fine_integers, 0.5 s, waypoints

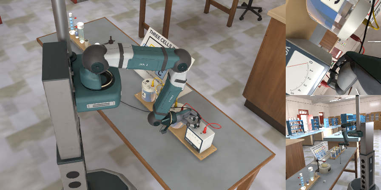R 553 -51 149, 76 -62 -17, 64 76 11, 0, tips 17 36 106, 19 55 108, 7 45 63. Base. Camera -8 -966 1293, 19 70 -69, 97 -22 5
55265,-5092,14917,6835,16256,-4195,0,1699,3580,10567,1892,5519,10770,673,4539,6305,0,0,0

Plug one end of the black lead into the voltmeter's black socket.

55243,-5081,13484,6845,16278,-4228,0,2071,5629,9291,2295,3532,9369,675,4538,6318,2,1,0
